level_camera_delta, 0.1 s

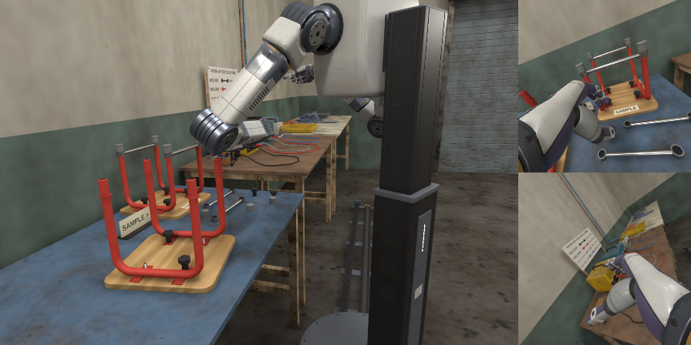R 141 -60 1529, -90 25 36, 34 -11 93, 96, tips 15 -12 123, 21 106 124, 4 106 125, -13 107 122, -28 104 102. L -146 259 1209, -30 87 40, 92 37 -11, 46, tips 15 -17 124, 24 -77 126, 6 -78 125, -10 -40 66, -22 -39 60. Base. Camera 1201, -1 25 97, 100 4 0

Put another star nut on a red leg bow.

R501501503500500500500 L501500502500500500500t500500500i500500500r500500500l500500500 B526456501
